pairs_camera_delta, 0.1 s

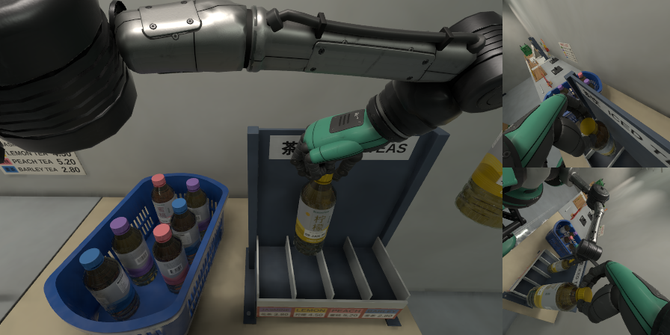R 321 -102 186, 7 54 84, -98 -10 15, 22, tips 15 30 124, 24 63 124, 7 70 125, -10 43 56, -22 42 51. L 121 7 375, 10 65 76, 93 20 -29, 25, tips 15 -26 124, 23 -66 125, 6 -65 125, -10 -43 56, -22 -42 51. Base. Head 0 28. Camera 589, 0 -82 -58

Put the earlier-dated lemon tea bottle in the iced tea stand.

R: position x=-1 y=-1 z=-2 rotation rx=+0.1 ry=+0.0 rz=+0.0 grip=-15 thumb thumb_x=+2 thumb_y=+29 thumb_z=-12 index index_x=-2 index_y=-9 index_z=-3 middle middle_x=-1 middle_y=-21 middle_z=-10 ring ring_x=+0 ring_y=+0 ring_z=+0 little little_x=+0 little_y=+0 little_z=+0 | L: position x=-1 y=+11 z=+9 rotation rx=+0.1 ry=+0.0 rz=-0.1 grip=-15 thumb thumb_x=+3 thumb_y=-29 thumb_z=-11 index index_x=-2 index_y=+16 index_z=-6 middle middle_x=+0 middle_y=+13 middle_z=-5 ring ring_x=+0 ring_y=+0 ring_z=+0 little little_x=+0 little_y=+0 little_z=+0 | base forward=+0 left=+0 turn_left=+0.0
